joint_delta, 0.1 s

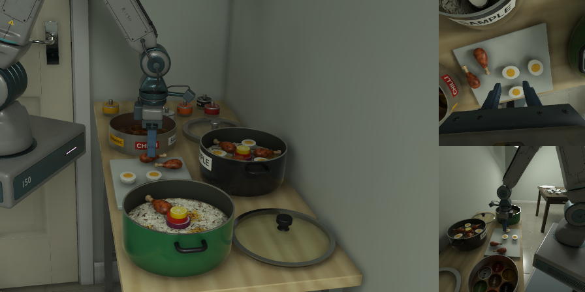R joints -11 18 11 131 -7 31 7, 398 131 106, 0 0 -100, 36 -93 0, 44. Torso joints 509. Base. Camera 886 -1059 668, -23 89 -39, 96 28 7

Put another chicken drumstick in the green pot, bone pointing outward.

R441526523510464467502500 B500500500
